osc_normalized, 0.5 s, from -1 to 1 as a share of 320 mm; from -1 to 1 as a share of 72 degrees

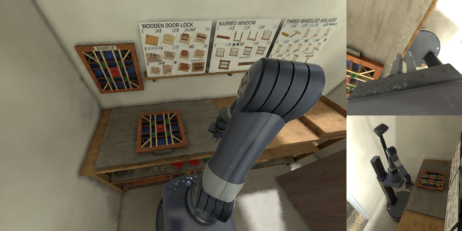R 340 -163 148, 1 0 -100, -71 -70 -1, 12. Base. Head -8 48. Camera 18 141 769, 66 -10 -74, -15 -99 0

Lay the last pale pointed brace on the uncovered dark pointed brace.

[-0.006, -0.025, 0.003, 0.005, -0.003, -0.001, 0.78, 0.000, 0.000, 0.000, 0.000, 0.000]
